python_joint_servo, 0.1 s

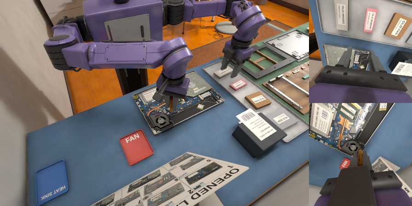R joints 104 4 87 68 -39 -114 -39, 522 54 930, 0 0 -100, 63 78 0, 16. L joints 89 80 105 116 -38 -128 1, 428 360 922, 0 0 -100, 99 16 0, 50. Torso joints 632. Base. Camera 846 -97 1390, -60 16 -78, 31 95 -4
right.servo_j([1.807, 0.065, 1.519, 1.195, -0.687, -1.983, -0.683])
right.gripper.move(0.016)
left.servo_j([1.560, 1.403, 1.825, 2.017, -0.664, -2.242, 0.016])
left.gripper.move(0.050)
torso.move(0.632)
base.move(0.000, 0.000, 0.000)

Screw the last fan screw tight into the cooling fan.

right.servo_j([1.916, 0.051, 1.362, 1.200, -0.598, -1.849, -0.035])
right.gripper.move(0.000)
left.servo_j([1.560, 1.401, 1.825, 2.014, -0.663, -2.244, 0.016])
